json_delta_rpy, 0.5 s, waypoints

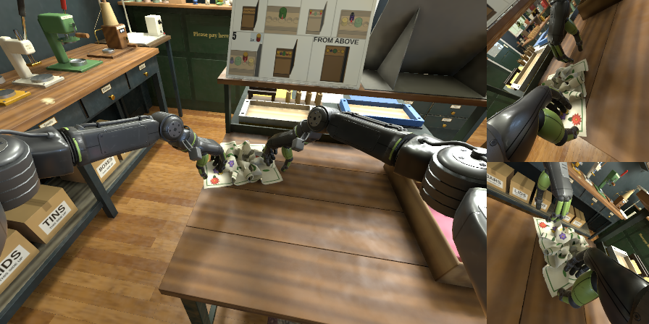R 656 -90 64, 1 -1 -100, 59 81 0, 35, tips 15 22 124, 21 72 125, 4 72 125, -12 73 122, -28 75 109. L 624 113 60, 2 1 -100, -62 79 -1, 36, tips 15 -21 124, 21 -72 125, 4 -73 125, -13 -73 122, -28 -75 109. Base. Head 0 40. Camera 109 26 537, 76 -1 -65, 0 -100 2

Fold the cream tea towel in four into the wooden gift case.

{"right": {"position": {"x": 4.8, "y": 6.0, "z": -34.3}, "rotation": {"roll": 0.1, "pitch": 0.0, "yaw": 4.7}, "grip": 0.35, "thumb": {"thumb_x": 0.6, "thumb_y": 0.7, "thumb_z": 0.6}, "index": {"index_x": 0.0, "index_y": -0.9, "index_z": 0.0}, "middle": {"middle_x": 0.0, "middle_y": -2.2, "middle_z": 0.0}, "ring": {"ring_x": 0.0, "ring_y": -0.9, "ring_z": 0.0}, "little": {"little_x": 0.0, "little_y": -0.9, "little_z": 0.0}}, "left": {"position": {"x": 5.0, "y": -4.3, "z": -31.3}, "rotation": {"roll": -0.1, "pitch": 0.1, "yaw": -2.1}, "grip": 0.39, "thumb": {"thumb_x": -0.1, "thumb_y": 0.0, "thumb_z": 0.0}, "index": {"index_x": 0.0, "index_y": 0.1, "index_z": -0.1}, "middle": {"middle_x": 0.0, "middle_y": -0.1, "middle_z": 0.0}, "ring": {"ring_x": 0.1, "ring_y": 0.1, "ring_z": -0.1}}, "base": {"forward": -0.4, "left": 0.3, "turn_left": 0.0}}
